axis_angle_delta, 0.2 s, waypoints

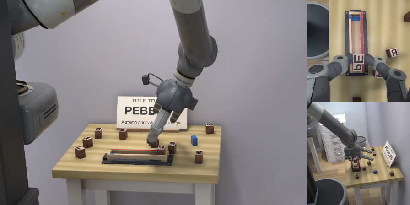R 441 -268 83, 7 47 -88, 100 -6 5, 19, tips 0 -23 176, 30 126 155, 0 20 178, -30 126 155. Camera -920 -499 587, 95 16 -29, 16 -99 -3

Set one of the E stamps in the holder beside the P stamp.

position: -0.1 -0.1 -0.1; rotation: 0.00 0.00 1.00 2.0; gripper: 0.4; thumb: 0.0 0.7 -0.2; index: 0.0 0.0 0.0; middle: 0.0 -1.1 -0.4; ring: 0.0 0.0 0.0
